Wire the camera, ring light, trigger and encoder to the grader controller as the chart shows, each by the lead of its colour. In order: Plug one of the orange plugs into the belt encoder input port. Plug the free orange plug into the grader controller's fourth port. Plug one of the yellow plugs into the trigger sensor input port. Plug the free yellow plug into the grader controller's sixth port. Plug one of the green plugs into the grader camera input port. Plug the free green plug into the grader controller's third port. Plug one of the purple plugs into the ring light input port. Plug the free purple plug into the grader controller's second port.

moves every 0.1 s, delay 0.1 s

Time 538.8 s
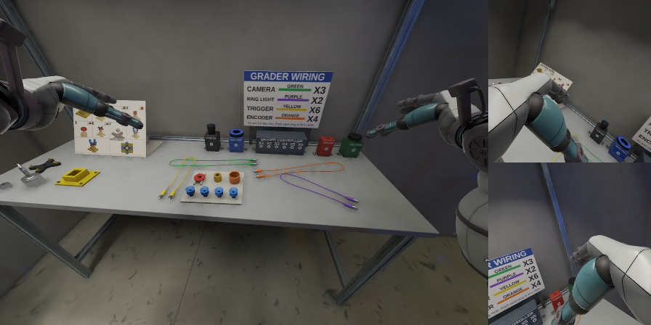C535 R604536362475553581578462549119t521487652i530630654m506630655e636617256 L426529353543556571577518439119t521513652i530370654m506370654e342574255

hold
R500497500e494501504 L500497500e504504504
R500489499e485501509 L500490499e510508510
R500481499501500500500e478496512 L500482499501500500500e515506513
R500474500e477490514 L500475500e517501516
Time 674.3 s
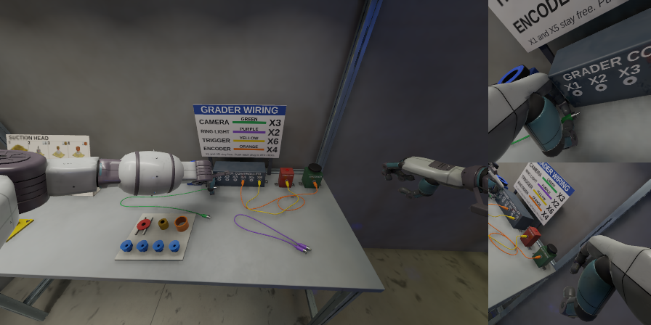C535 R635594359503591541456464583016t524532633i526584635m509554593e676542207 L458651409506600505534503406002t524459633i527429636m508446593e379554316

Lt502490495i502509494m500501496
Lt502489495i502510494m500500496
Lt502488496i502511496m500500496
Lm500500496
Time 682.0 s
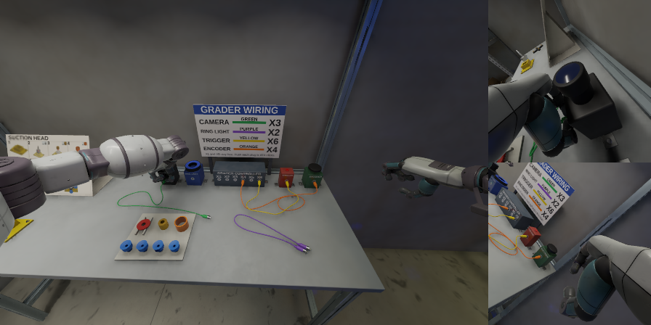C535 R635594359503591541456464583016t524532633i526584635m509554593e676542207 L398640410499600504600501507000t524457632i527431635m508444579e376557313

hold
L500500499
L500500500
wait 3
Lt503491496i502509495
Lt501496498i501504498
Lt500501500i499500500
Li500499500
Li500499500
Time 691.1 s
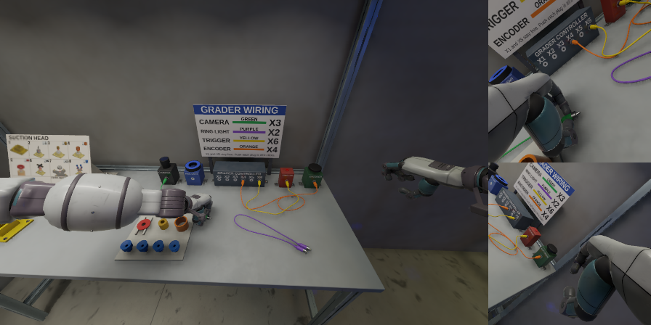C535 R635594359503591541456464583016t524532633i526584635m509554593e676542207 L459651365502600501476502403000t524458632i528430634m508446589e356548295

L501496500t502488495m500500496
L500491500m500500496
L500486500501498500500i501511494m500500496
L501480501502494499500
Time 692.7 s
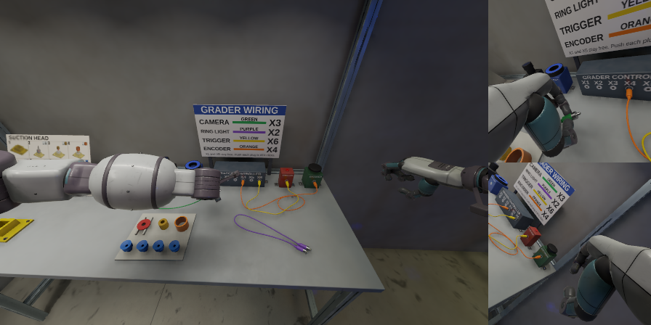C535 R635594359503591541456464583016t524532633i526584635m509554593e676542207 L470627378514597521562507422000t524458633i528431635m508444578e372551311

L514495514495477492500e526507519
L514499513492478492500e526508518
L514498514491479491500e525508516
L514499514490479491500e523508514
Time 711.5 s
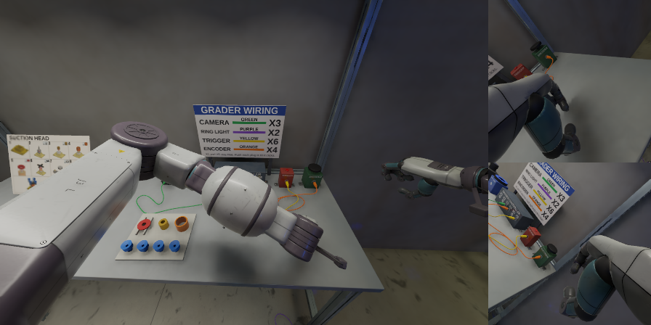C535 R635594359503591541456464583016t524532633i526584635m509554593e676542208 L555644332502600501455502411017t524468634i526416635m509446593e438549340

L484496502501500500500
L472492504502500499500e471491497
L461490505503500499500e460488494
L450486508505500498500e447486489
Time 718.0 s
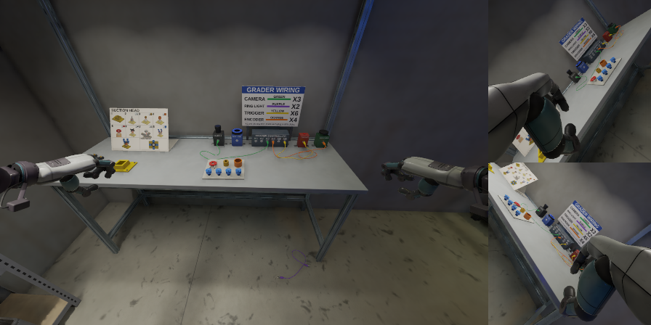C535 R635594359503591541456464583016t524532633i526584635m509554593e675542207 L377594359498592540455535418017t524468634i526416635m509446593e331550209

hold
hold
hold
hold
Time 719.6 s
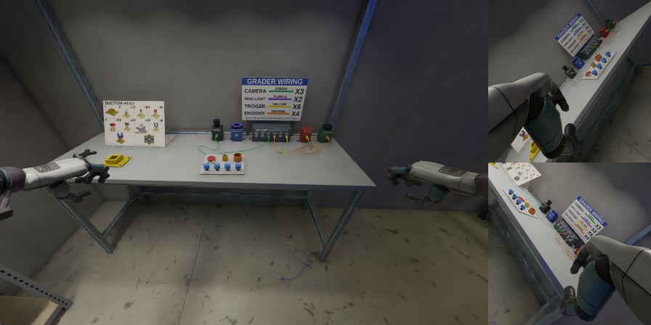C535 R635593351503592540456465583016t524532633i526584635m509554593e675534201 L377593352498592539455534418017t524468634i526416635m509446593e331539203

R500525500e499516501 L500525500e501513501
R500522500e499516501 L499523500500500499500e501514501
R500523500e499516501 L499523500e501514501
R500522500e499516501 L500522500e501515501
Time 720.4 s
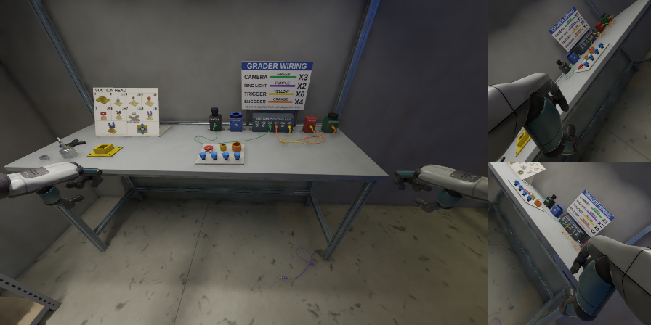C535 R634592345503592540456465583016t524532633i526584635m509554593e674526195 L377592345498592539455534418017t524468634i526416635m509446593e331530198

R500523500e499515502 L500523500e501514501
R500522500e499515501 L500522500e501515501
R500521500e499516501 L500523500e501514501
R500523500e499516502 L500523501e501514502
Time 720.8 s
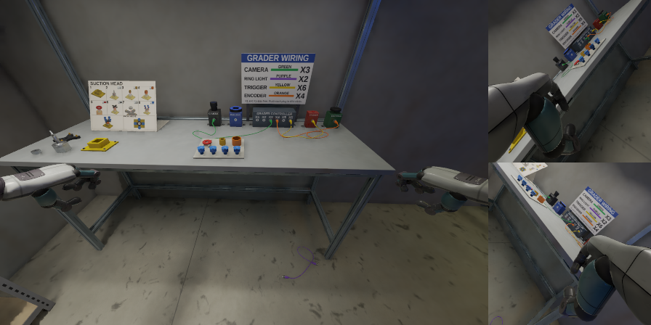C535 R634591342503591540456465583016t524532633i526584635m509554593e674523194 L377592343498592539455534418017t524468634i526416635m509446593e332526196

R500524500e499515503 L500524501e501514502
R500523501e499515502 L500523500e501514501
R500523500e499515502 L500523500e502513501
R500523500e499515502 L500523500e502513502
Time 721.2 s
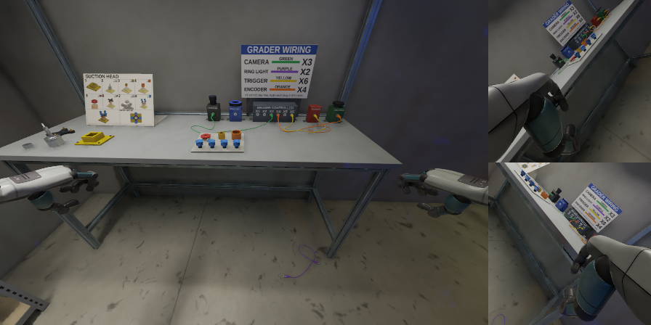C535 R634592340503591540456465583016t524532633i526584635m509554593e673519192 L377592341498592539455534418017t524468634i526416635m509446593e332522194

R500523500e499515503 L500524500e502514502
R500522500e499514503 L500523500e502514501
R500523500e499513503 L500522500e502513502
R500522500e499513503 L500521500e502511502
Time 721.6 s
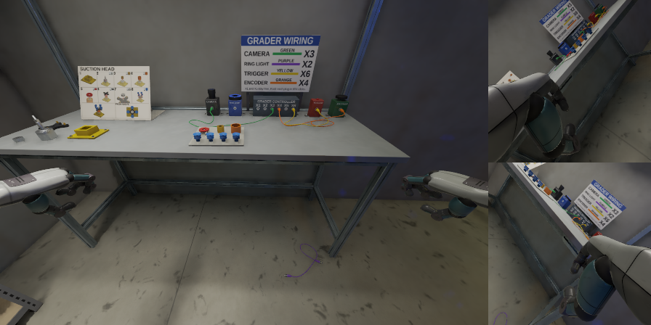C535 R634591337503591540456465583016t524532633i526584635m509554593e673516190 L377591338498592540455534418017t524468634i526416635m509446593e333518193

R500520501e498513503 L500520500e502511502
R500520500e498513502 L500521500e503512502
R500522500e498514502 L499522500e503513502
R500521500e498514502 L500522500e503513502
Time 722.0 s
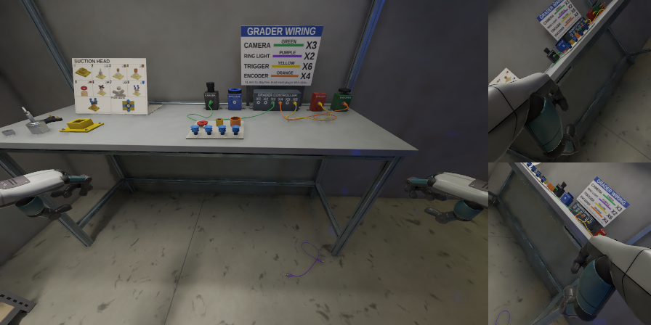C535 R634591335503591540456465583016t524532633i526584635m509554593e672512189 L376591335498592539454534418017t524468634i526416635m509446593e334513191

R500521501e498513503 L500521501e503512502
R500522501e497513503 L500521500e503512503
R500522500e497514502 L500522500e504512502
R500522500e497516501 L500522500e504513503
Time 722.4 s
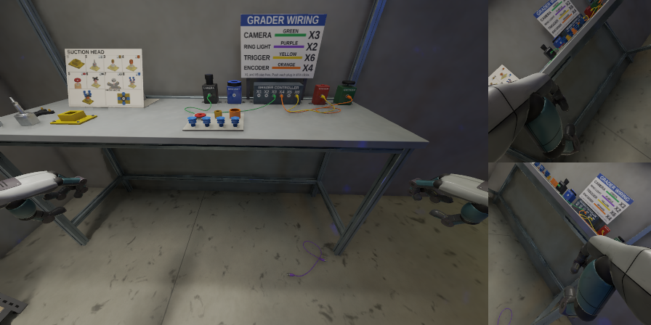C535 R634589331503591540456465583016t524532633i526584635m509554593e671507187 L376589332498592539454534418017t524468634i526416635m509446593e335508188

R500521500e497517501 L500522500e504514502
R500522500e497517501 L500522500e504515502
R501522500e497518500 L500522500e504516501
R500520500e497521499 L500520500501500500500e504519499
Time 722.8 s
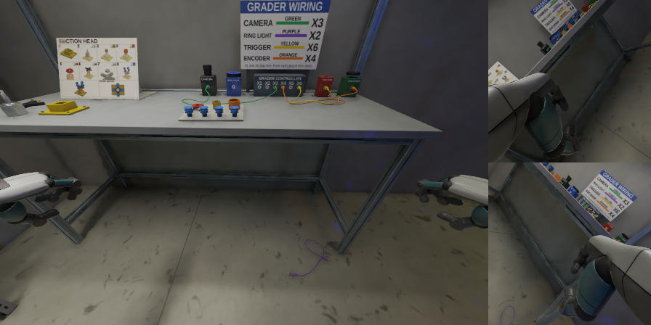C535 R634587327503591540456465583016t524532633i526584635m509554593e669502183 L376587328498592539454534418017t524468634i526416635m509446593e337502186

R500517500e497523497 L500517500e503522496
R500514499e497521496 L500514500e503522496
R500510500e498515497 L500510500e502516497
R500507500e499510498 L500507500e501510498
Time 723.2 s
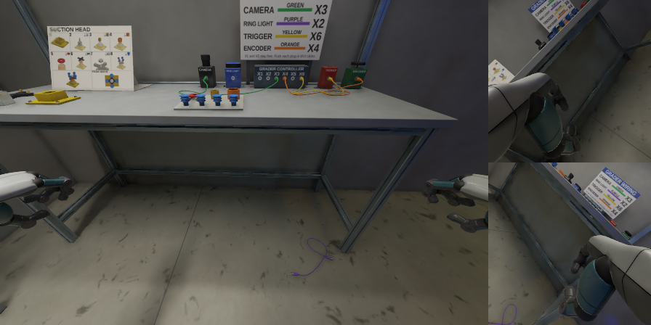C535 R634583324503591540456465583016t524532633i526584635m509554593e668500179 L376583324498591540454535418017t524468634i526416635m509446593e338500181

R500504500501500500500e500506499 Le500505499
hold
L500501500
hold
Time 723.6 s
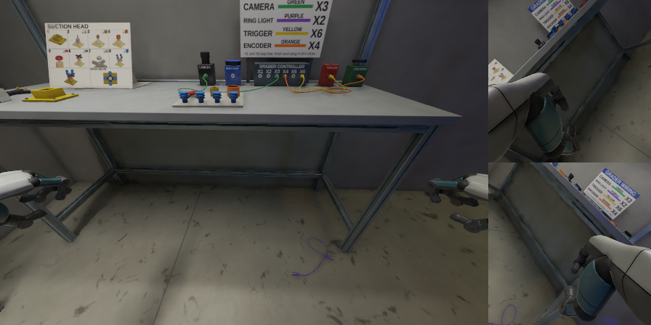C535 R634582323503591541456464582016t524532633i526584635m509554593e667501177 L376582324498591540454535418017t524468634i526416635m509446593e338501180

hold
hold
R498507501
R495513502499501501500
R493518503e502493515
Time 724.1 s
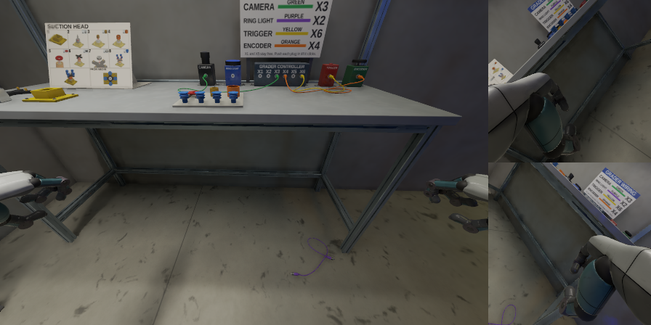C535 R633583323503591541456464582016t524532633i526584635m509554593e667501178 L376582324498592540454535418017t524468634i526416635m509446593e338501180

R493518503499501501500e505511509
R493518503e508527502
R493519503499501500500e508531503
R489528505498502501500e510536507
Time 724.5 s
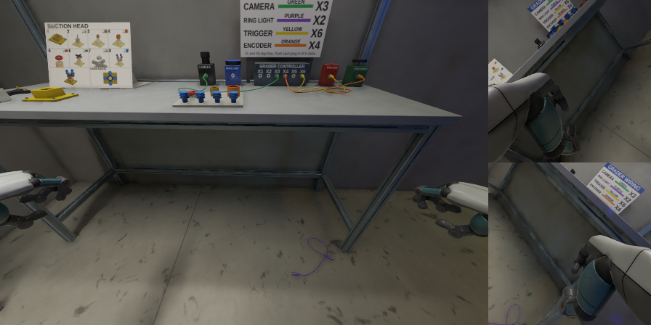C535 R631590325502592540458465584016t524532633i526584635m509554593e669503182 L376582324498592540454535418017t524468634i526416635m509446593e338501180

R485538507498503501500e510539516
R481546509497503501500e510540522
R479551510497504502500e509541526
R478555511496505502500
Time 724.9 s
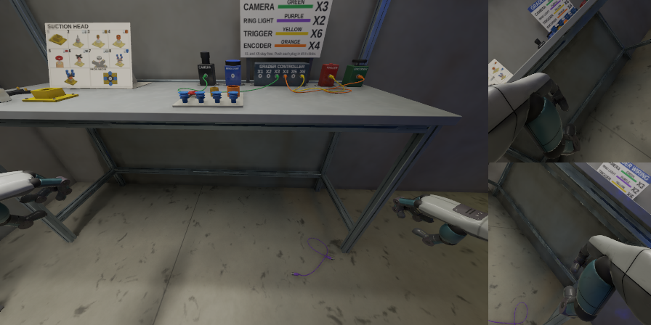C535 R625606327502593537462467586016t524532633i526584635m509554593e673519188 L376582324498592540454535418017t524468634i526416635m509446593e338501180

R478557511496506502500
R478558510495507502500
R478557510495507502500
R478557510495507502500
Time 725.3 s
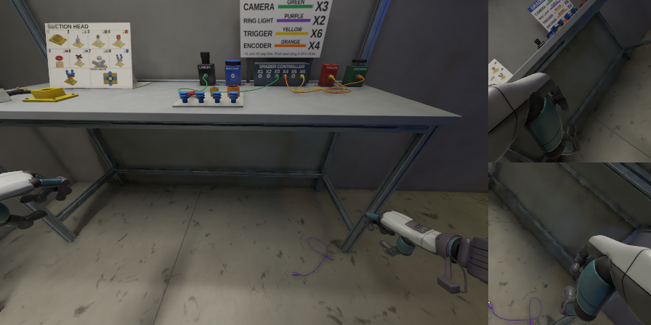C535 R615630332501595531470471591016t524532633i526584635m509554593e675535204 L376582324498592540454535418017t524468634i526416635m509446593e338501180

R478557511495507502500
R478558511495507502500
R478558510495507502500e489536542
R478558510495507502500
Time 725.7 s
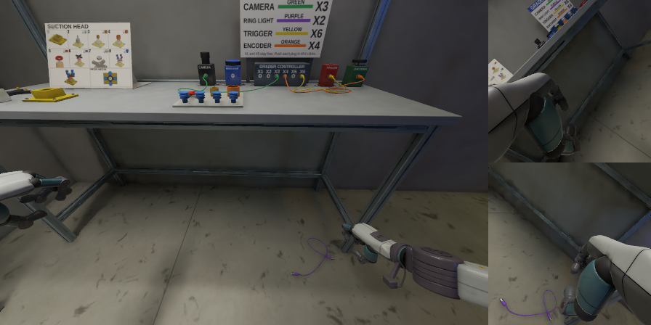C535 R606654337500597524481477595016t524532633i526584635m509554593e673550222 L376582324498592540454535418017t524468634i526416635m509446593e338501180

R478556511495507501500
R477558510494507501500
R478558511495507501500e478541534
R478558511495507501500e475540533
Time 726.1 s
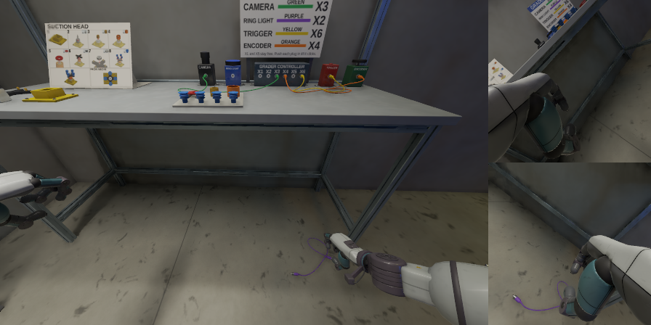C535 R596679341499599516491484598016t524532633i526584635m509554593e666566238 L376582324498592540454535418017t524468634i526416635m509446593e338501180

R478557510495507501500e473541530
R478557509495507500500e471541526
R480559509496506500500e468541524
R482559509497505500500e466540521
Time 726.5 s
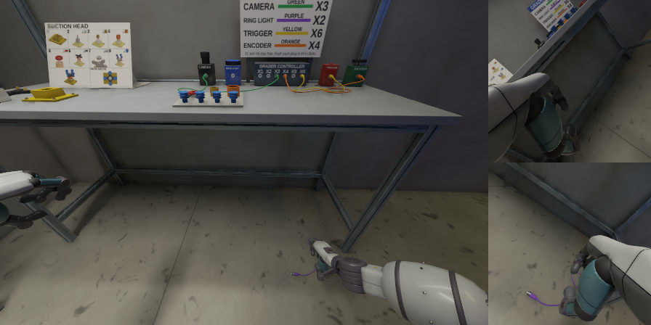C535 R587703345499600508501492600017t524532633i526584635m509554593e655583251 L376582324498592540454535418017t524468634i526416635m509446593e338501180

R484559507497505500500e465540517
R487556505497505500500e466538513
R492551504498504500500e469533509
R496545502498502500500e473528505
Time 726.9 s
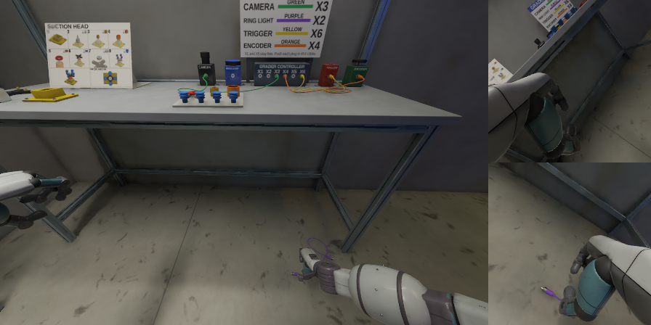C535 R579728349498600503509497600017t524532633i526584635m509554593e640600259 L376582324498592540454535418017t524468634i526416635m509446593e338501180

R499536500e478523502
R500528499e483518499
R500519500e488513499
R501512499e493508499
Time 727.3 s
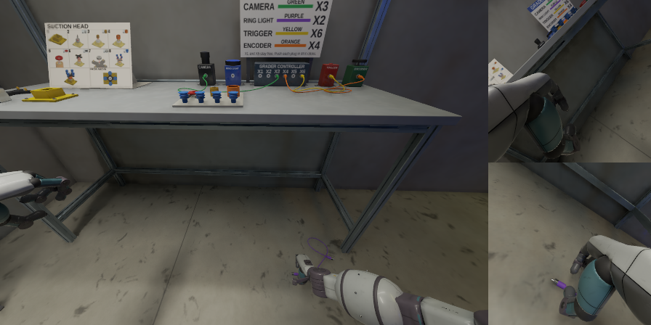C535 R578744350498600501510499599017t524532633i526584635m509554593e630610261 L376582324498592540454535418017t524468634i526416635m509446593e338501180

Re497504499
R500501500
hold
hold
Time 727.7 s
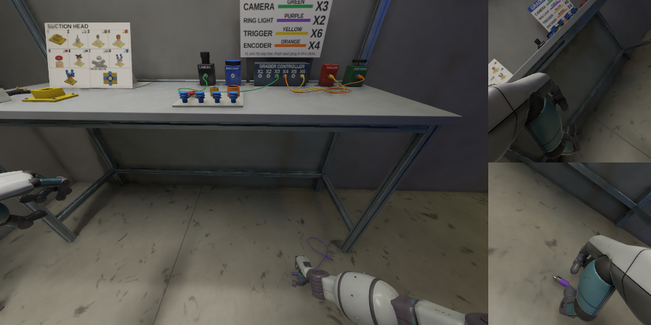C535 R578747350498600502511499599017t524532633i526584635m509554593e629612261 L376582324498592540454535418017t524468634i526416635m509446593e338501180

R501501500500501500500
R501503501
R501504502
R501505503
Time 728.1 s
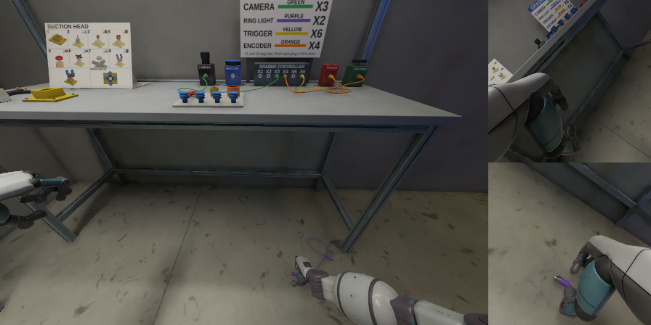C535 R578748350498600502511499599017t524532633i526584635m509554593e628612261 L376582324498592540454535418017t524468634i526416635m509446593e338501180

R501505503
R500505502
R500505502
R500505503
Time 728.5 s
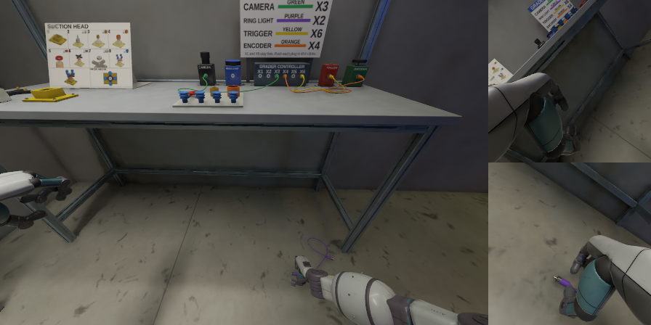C535 R579750351498600501511499599017t524532633i526584635m509554593e626614261 L376582324498592540454535418017t524468634i526416635m509446593e338501180

R500505503
R501505502
R501505502500501500500
R500505503
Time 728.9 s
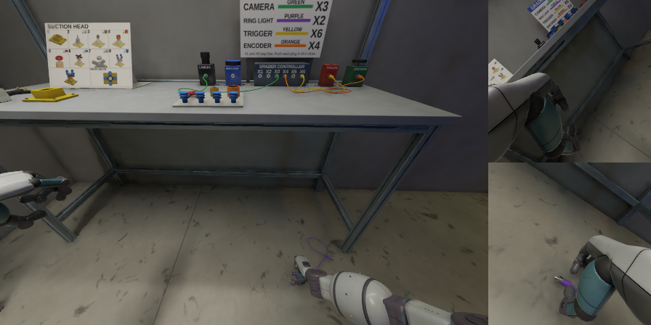C535 R579752352498600501511499599017t524532633i526584635m509554593e624615261 L376582324498592540454535418017t524468634i526416635m509446593e338501180

R500505503
R501505502
R501505501
R500506501e495502502
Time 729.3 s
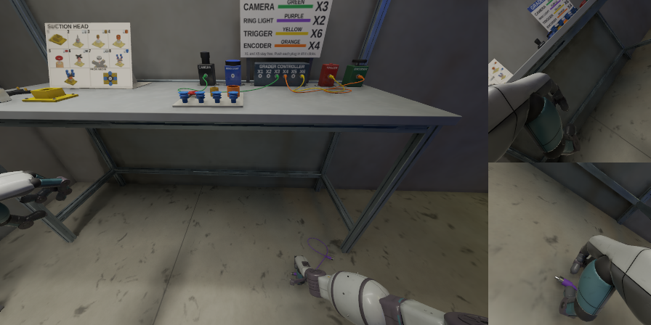C535 R579755353498600501512499599017t524532633i526584635m509554593e622617262 L376582324498592540454535418017t524468634i526416635m509446593e338501180

R500506501e495502502
R500505500e495503501
R500505500e496503500
R500505500e496504500
